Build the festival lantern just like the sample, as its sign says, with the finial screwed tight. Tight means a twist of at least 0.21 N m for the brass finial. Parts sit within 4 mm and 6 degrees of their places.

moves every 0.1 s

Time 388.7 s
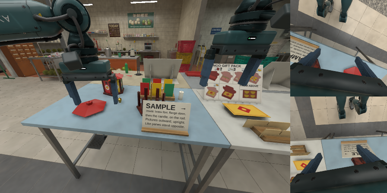C529 R557527317500600501400500496110e604489261 L461542317500600500400500496110e398500277

hold
L498492500
L496480500
L488479500
L477487501
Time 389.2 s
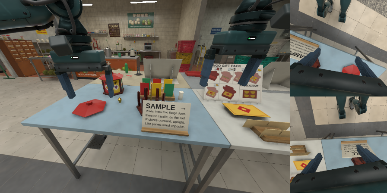C529 R557527317500600501400500496110e604489261 L457536317500600500400500496110e397499276

L462498503e479509486
L450507503e471515482
L445513502e469520480
L444515502e472522481
L452513502499500501500e478519484
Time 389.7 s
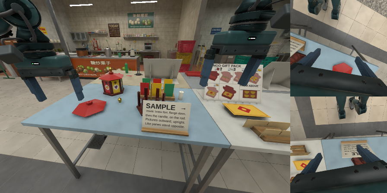C529 R557527317500600501400500496110e604489261 L430540319501600500400501496110e383508266

L465509502e485514488
L479506502e492508493
L491503501
L498500500500500500500
hold
hold
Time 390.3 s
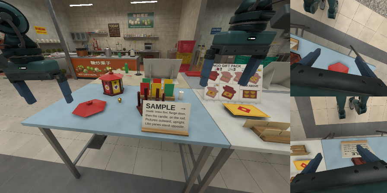C529 R557527317500600501400500496110e604489261 L422543319500600500400500496110e379512263

R500498500 L501498500
R500492500e500492500 L501492500e501492500
R500485500e500484500 L500485500e500484500
R500479500e500479500 L500479500e500479500
R500474500e499478500 L500474500e501477500
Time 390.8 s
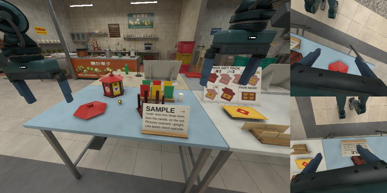C529 R557526317500600501400500496110e604489261 L422542319500600500400500496110e379512263

R500474500e498477500 L500474500e501477501
R500478500e500478500 L500478500e500479500
R500479500e500479500 L500479500e500479500
R500480500e500480500 L500480500e500479500
R500480500e500480500 L500480500e500480500
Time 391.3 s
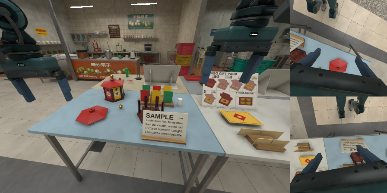C529 R557525317500600501400500496110e604489261 L422541319500600500400500496110e379511263

R500480500e500480500 L500480500e500480500
R500481500e500480500 L500481500e500480500
R500483500e501481500 L500483500e499481500
R500488500e502483500 L500488500e498484499
L500495500
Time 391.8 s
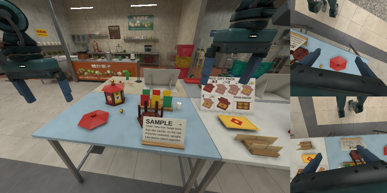C529 R557526317500600501400500496110e604489261 L422542319500600500400500496110e379512263

hold
hold
hold
hold
B501500501
B504499507
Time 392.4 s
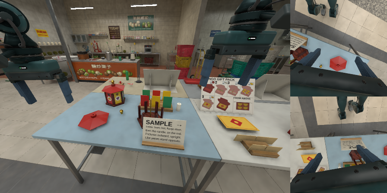C529 R557527317500600501400500496110e604489261 L422542319500600500400500496110e379512263

B510498518
B517496530
B523495541
B529494551
B534494559
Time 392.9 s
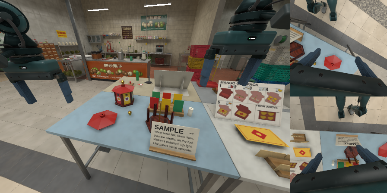C529 R557527317500600501400500496110e604489261 L422542319500600500400500496110e379512263

B538493567
B541493572
B543493575
B543493576
B543493576
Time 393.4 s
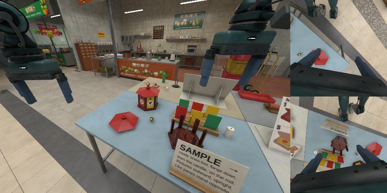C529 R557527317500600500400500496110e604489261 L422542319500600500400500496110e379512262

B542493574
B539493569
B535494563
B532494556
B526495546
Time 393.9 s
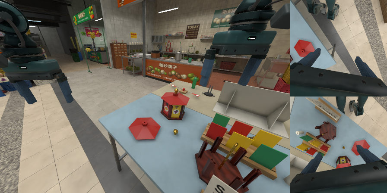C529 R557527317500600500400500496110e604489261 L422542319500600500400500496110e379512263

B520496535
B513497524
B507498512
hold
hold
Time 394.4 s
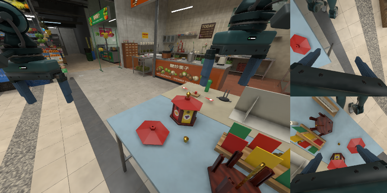C529 R557527317500600500400500496110e604489261 L422542319500600500400500496110e379512263

hold
hold
hold
R511507496499513500495
R523515492498528500487
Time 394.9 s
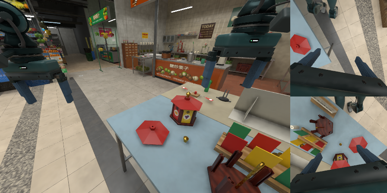C529 R561529316500600500400500509110e605490260 L422542319500600500400500496110e379512263

R535522488498541500500
R542526485497550501478
R544528484497554502500
R544529484497554502469
R545529485498554502500
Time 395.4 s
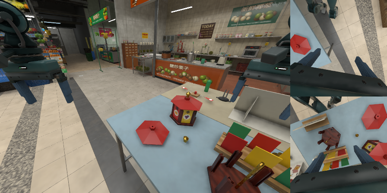C529 R583544307494600497450500587089e620501246 L422542319500600500400500496110e379512263

R544528486498553502478
R535522488499542502500
R526516491500532501500
R521513493500526500500e512537494
R520513494499525500491e508527490
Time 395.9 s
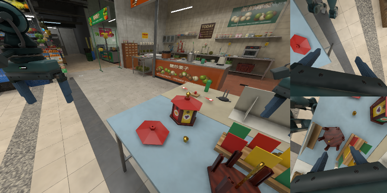C529 R599555302489599502516500599067e631524236 L422542319500600500400500496110e379512263

R522514494500527501500e499499475
R526515492501530501500e489472460
R528517490501532501500e486470461
R531519491501537502492e487479467
R538524490502545502500
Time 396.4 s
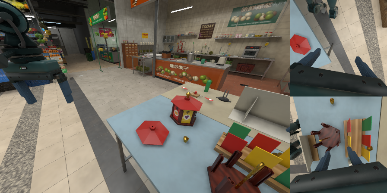C529 R614565297490599510572500569054e626516218 L422543319500600500400500496110e379512263

R544527489502552502493
R547527491503555501500
R546525499503555500500
R542520511503554499500
R540517521503555498500
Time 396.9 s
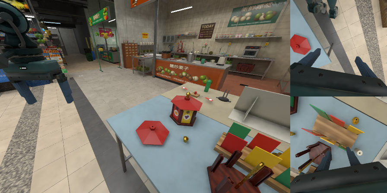C529 R638578297505598520597500474047e621508213 L422543319500600500400500496110e379512263

R538515526503554498500
R538515528503555498500
R538514528503555497500e509507545
R535514526502552496500e509514545
R528513522501543497500e509520539
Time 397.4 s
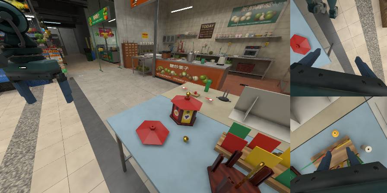C529 R657585309525596510537500407047e625509235 L422542319500600500400500496110e379512263

R523511518501536498500e508522534
R521511515500534498500e505521534
R519515513500531498500e500515536
R518519513500528498500e496512538
R516520513500527498500
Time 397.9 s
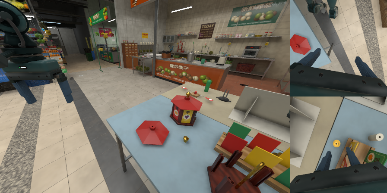C529 R669592317529595492476500403047e627519254 L422542319500600500400500496110e379512263

R514527511500524498500
R511539510500520499500e485516545
R509547507499516499500e483522545
R506542505500509499500e488523532
R503531503501504500500
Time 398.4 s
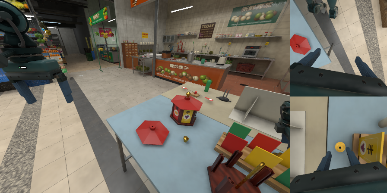C529 R675613322527595482444500417047e620529276 L422542319500600500400500496110e379512262

R501516500
R500505499500500500500
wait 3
R500500500
hold
hold
R500506499500500500495e494498507
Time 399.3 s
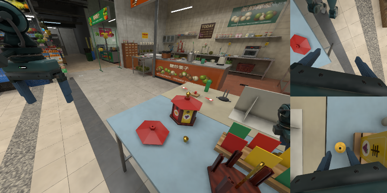C529 R675615322527595482443500418047e619532278 L422542319500600500400500496110e379512263

R500507498e492497510
Re496498505
hold
hold
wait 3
R500500500500500500504
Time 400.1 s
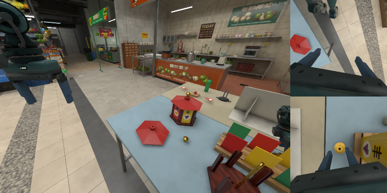C529 R675617321527595482443500418042e617531281 L422542319500600500400500496110e379512263

hold
hold
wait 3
R500499500 L500501500
Re500501498 L500504500e500505500
R500499500e500503497 L500509500e500509500
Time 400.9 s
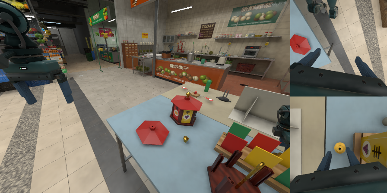C529 R675616321527595482443500418046e617530280 L422543319500600500400500496110e379512263

Re500505497 L500512500e500513500
Re500505496 L500515500e500515500
Re500507496 L500517500e500518500
Re500507496 L500518500e500518500
Re500508496 L500517500e500517500
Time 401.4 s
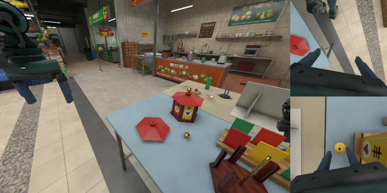C529 R676609321527595482443500418046e617526278 L422542319500600500400500496110e379513263

Re500508496 L500516500e500516500
Re499507497 L500513500e500513500
R500500500 L500509500e500509500
R500501500 L500505500e500505500
hold
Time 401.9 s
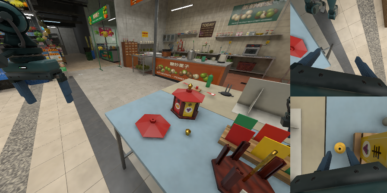C529 R675601321527595482443500418046e617522277 L422542319500600500400500496110e379512263

hold
R500502500500500500493
R501513498 L500500500
R502525496500500500496
R502528497
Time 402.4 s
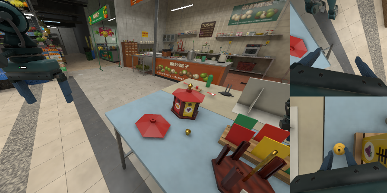C529 R676607320527595481443500418036e618524278 L422542319500600500400500496110e379512263

R501523499
R500513500
hold
hold
R500500500500500500464
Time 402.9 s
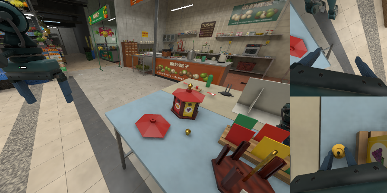C529 R676613320527595482443500418036e618528279 L422542319500600500400500496110e379512263

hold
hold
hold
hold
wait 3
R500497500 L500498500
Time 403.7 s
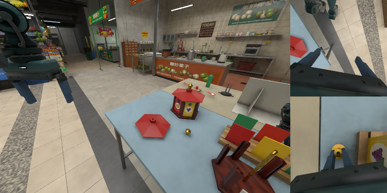C529 R676613320527595481443500418022e618528279 L422542319500600500400500496110e379512263

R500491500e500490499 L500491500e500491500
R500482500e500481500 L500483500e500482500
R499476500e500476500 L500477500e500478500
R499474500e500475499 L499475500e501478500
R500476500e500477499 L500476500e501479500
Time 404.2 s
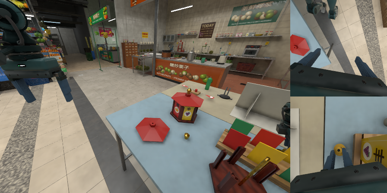C529 R676612320527595482443500418023e618527278 L422541319500600500400500496110e379512263

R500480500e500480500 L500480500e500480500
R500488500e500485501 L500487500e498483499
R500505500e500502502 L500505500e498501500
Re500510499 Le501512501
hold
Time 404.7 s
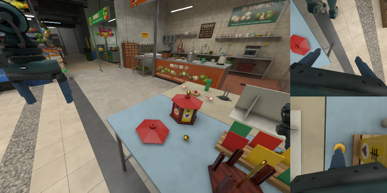C529 R676613320527594481443500418000e618528279 L422542319500600500400500496110e379512263

hold
hold
R500500500500500500540
hold
hold
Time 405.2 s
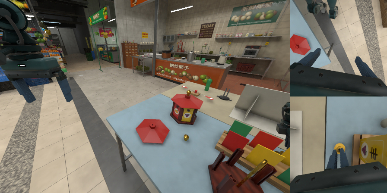C529 R676612320527595482443500418015e618527278 L422541319500600500400500496110e379512263

hold
hold
hold
hold
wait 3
R500502500 L500501500
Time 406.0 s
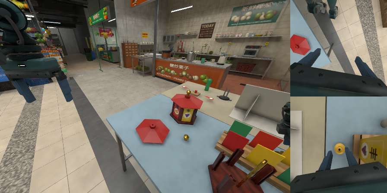C529 R676612320527595482443500418040e618527278 L422541319500600500400500496110e379512263

R500507500e500507500 L500506500e501507500
R500515500e500515500 L500515500e501515500
R500521500e500521500 L500521500e500520500
R500522500e500522501 L500522500e500521500
R500519500e500520500 L500520500e500521500
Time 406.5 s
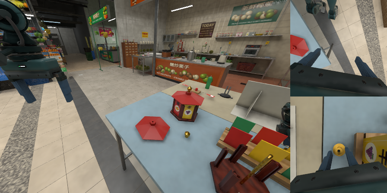C529 R676612320527595481443500418040e618527279 L422541319500600500400500496110e379512263

R500513500e500514499 L500513500e501515500
hold
hold
hold
hold
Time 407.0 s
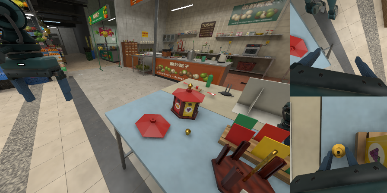C529 R676611320527595482443500418040e618527278 L422540319500600500400500496110e379511263

R500503501500500500496
R500505501500500500460 L500500500
R500504501
hold
hold
